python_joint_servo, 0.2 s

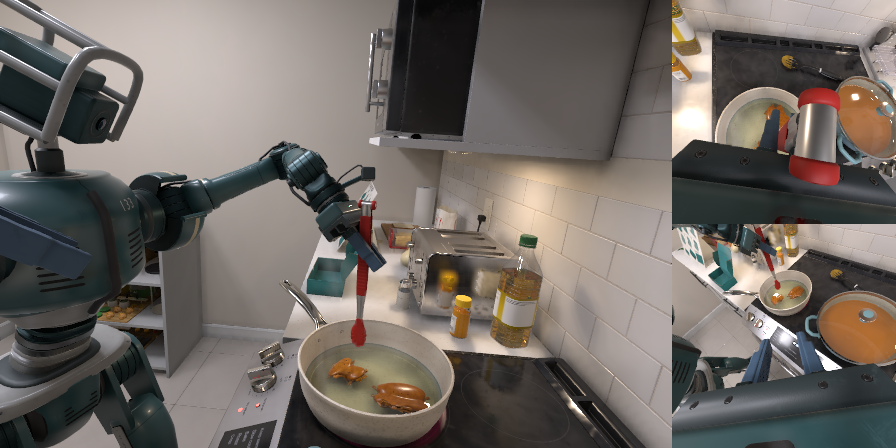R joints 141 74 -107 110 -42 68 -27, 401 -213 369, 31 73 -61, 92 -38 1, 36. L joints 124 48 -109 110 -106 63 68, 561 186 264, 72 -8 -69, -3 -100 9, 13. Torso joints 424. Base. Camera 691 -378 470, -34 91 -24, 93 36 6
right.servo_j([2.469, 1.289, -1.871, 1.918, -0.724, 1.192, -0.480])
right.gripper.move(0.036)
left.servo_j([2.168, 0.840, -1.899, 1.916, -1.847, 1.100, 1.194])
left.gripper.move(0.013)
torso.move(0.424)
base.move(0.000, 0.000, 0.000)

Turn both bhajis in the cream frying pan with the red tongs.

left.servo_j([2.169, 0.840, -1.899, 1.916, -1.846, 1.101, 1.194])
left.gripper.move(0.009)
